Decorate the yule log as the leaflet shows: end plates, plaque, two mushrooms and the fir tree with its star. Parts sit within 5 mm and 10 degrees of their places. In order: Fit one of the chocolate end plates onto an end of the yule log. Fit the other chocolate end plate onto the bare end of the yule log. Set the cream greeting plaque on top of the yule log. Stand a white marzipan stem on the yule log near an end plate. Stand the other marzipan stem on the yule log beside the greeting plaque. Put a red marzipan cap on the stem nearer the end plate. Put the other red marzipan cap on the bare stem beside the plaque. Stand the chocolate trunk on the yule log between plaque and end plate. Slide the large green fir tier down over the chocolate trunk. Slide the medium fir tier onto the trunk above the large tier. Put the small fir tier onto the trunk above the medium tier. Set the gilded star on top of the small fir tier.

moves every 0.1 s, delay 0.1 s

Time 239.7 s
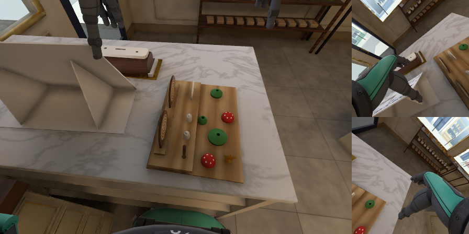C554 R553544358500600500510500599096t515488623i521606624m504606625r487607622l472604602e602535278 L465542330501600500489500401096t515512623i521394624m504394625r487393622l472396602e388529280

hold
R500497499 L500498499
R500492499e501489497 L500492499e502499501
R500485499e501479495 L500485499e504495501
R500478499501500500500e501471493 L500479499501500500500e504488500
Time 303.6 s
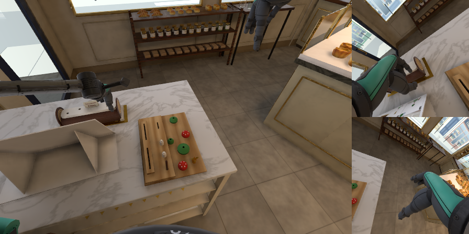C548 R555548371500600500510500599096t515488623i521606624m504606625r487607622l472604602e602528283 L436618373499600507533507406018t515476624i515430625m506457574r490459566l479460559e392536288

L551503473499502500500
L551504474499502500500e517503516
L551507474499502499500e520502518
L551510474
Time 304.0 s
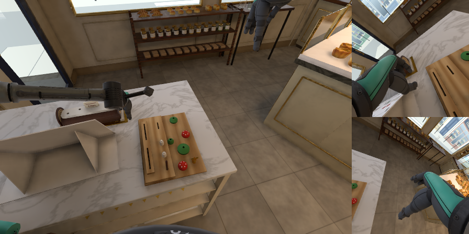C548 R554548371500600500510500599096t515488623i521606624m504606625r487607622l472604602e602528283 L457620363499600506530506405018t515476624i516430625m506457574r490459566l479460559e398538294

L549514474499502499500
L548517476
L544524478499502500500e532515518
L538532481499502500500e533517516
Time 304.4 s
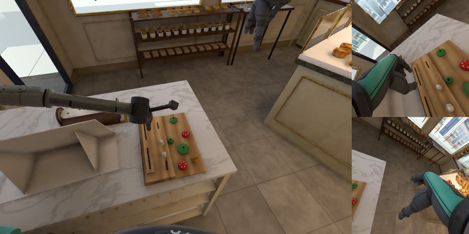C548 R555548371500600500510500599096t515488623i521606624m504606625r487607622l472604602e602528283 L476627353500600505528504404018t515476624i515430625m506457574r490459566l479460559e409543302

L527534486
L515532491500501500500
L506522496
L501510499500501499500
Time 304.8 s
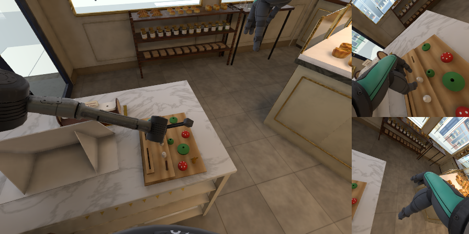C548 R554548371500600500510500599096t515488623i521606624m504606625r487607622l472604602e602528283 L484640349500600504527504404018t515476624i516430625m506457574r490459566l479460559e418551304

hold
hold
hold
hold
L501505501
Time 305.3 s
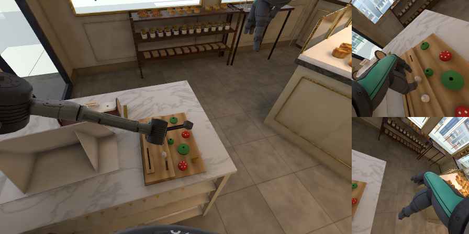C548 R555548371500600500510500599096t515488623i521606624m504606625r487607622l472604602e602528283 L484640349501600504526504404018t515476624i516430625m506457574r490459566l479460559e417551304

L502510502
L502515501500500501500
L501516501
L500515500e507506501
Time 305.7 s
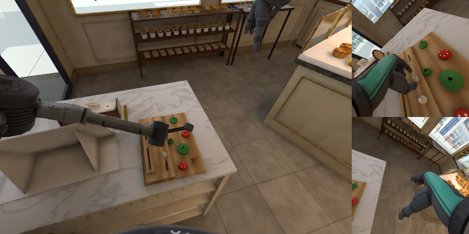C548 R555548371500600500510500599096t515488623i521606624m504606625r487607622l472604602e602528283 L485645349500600504526504404018t515476624i515430625m506457574r490459566l479460559e420554304

L500512500e506504501
L500507500
hold
hold
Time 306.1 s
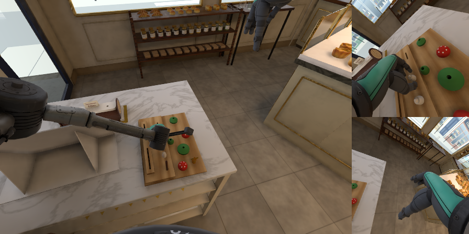C548 R555548371500600500510500599096t515488623i521606624m504606625r487607622l472604602e602528283 L485649349500600504526504404018t515476624i516430625m506457574r490459566l479460559e422555305

Lt500497500i500501500
Lt500495500i500503500
Lt500495500
Lt500495500i500503500
Lt500496500i500503500
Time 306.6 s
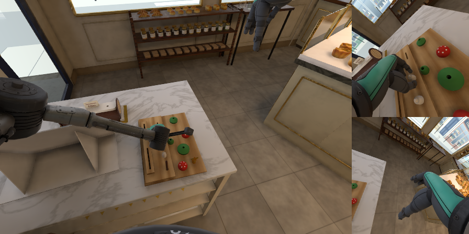C548 R555548371500600500510500599096t515488623i521606624m504606625r487607622l472604602e602528283 L485649349500600504526504404012t515471624i516433625m506457574r490459566l479460559e422555305

Lt500496500i500503500
Lt500496500i500503500
Lt500501500i500504500
hold
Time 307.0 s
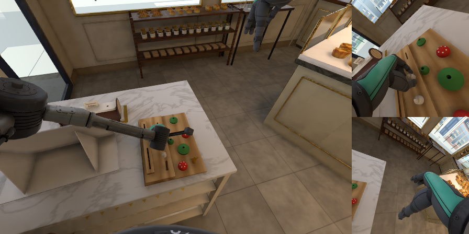C548 R555548371500600500510500599096t515488623i521606624m504606625r487607622l472604602e602528283 L485649349500600504526504404007t515468625i516436625m506457574r490459566l479460559e422555305

Li500504500
Li500504500
Li500504500
Lt500497499i500501499
